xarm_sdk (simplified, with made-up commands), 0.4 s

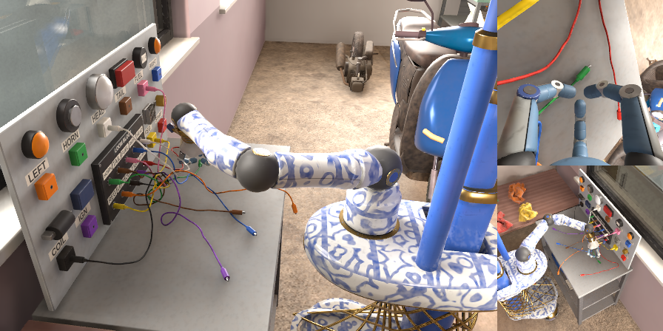R 577 -207 44, 1 -54 -84, -85 -44 27, 15, tips 0 -16 133, 13 7 133, -14 8 132. Base. Camera 264 972 742, 11 -85 -51, -99 -13 1
arm.set_servo_cartesian([576.7, -207.2, 43.6, 162.0, -27.6, -54.0])
arm.set_gripper_position(90)
arm.move_thumb(0.0, -15.7, 132.7)
arm.move_index(13.1, 7.4, 132.8)
arm.move_middle(-13.8, 8.0, 132.3)
base.move(0.0, 0.0, 0.0)

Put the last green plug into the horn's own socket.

arm.set_servo_cartesian([580.0, -221.3, 26.6, 162.3, -27.4, -54.1])
arm.set_gripper_position(91)
arm.move_thumb(0.0, -15.8, 133.3)
arm.move_index(13.1, 7.4, 132.0)
arm.move_middle(-14.3, 8.0, 131.9)
base.move(0.1, 0.0, 0.0)
